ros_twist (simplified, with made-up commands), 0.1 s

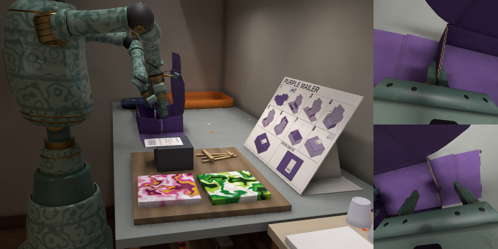R 447 -117 925, 21 0 -98, -1 -100 0, 88. L 469 135 838, 48 1 -88, 0 -100 -1, 3. Base. Camera 265 -1495 1237, 19 95 -26, 98 -20 1

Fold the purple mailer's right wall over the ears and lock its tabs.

right_twist: {linear: {x: -0.023, y: -0.248, z: -0.015}, angular: {x: 0.02, y: 0.35, z: 0.01}}
right_gripper: {position: 0.051}
left_twist: {linear: {x: 0.000, y: 0.000, z: 0.000}, angular: {x: 0.00, y: 0.00, z: 0.00}}
left_gripper: {position: 0.000}
cmd_vel: {linear: {x: 0.000, y: 0.000}, angular: {z: 0.00}}
